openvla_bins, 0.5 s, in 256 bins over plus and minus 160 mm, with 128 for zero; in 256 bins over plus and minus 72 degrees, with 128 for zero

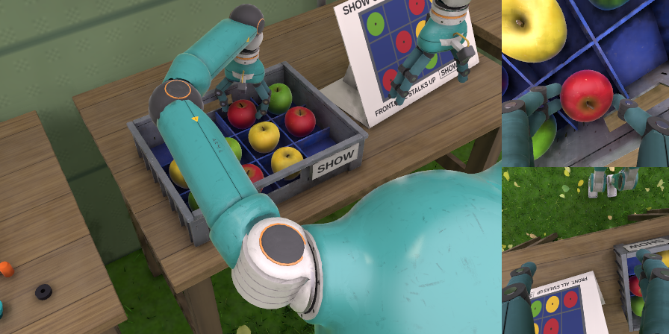R 348 -159 986, 6 69 72, -94 28 -20, 126, tips 0 -75 146, 12 74 147, -12 74 147. L -19 -142 1229, -4 69 73, -99 -12 6, 64, tips 0 43 146, 12 -38 147, -12 -38 147. Base. Camera 852, -6 -69 -72

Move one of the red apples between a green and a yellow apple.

128 128 128 128 128 128 255 128 128 128 128 128 128 128 128 128 126 103 101 128 128 128 171 128 137 128 128 117 128 128 117 128 128 128 128
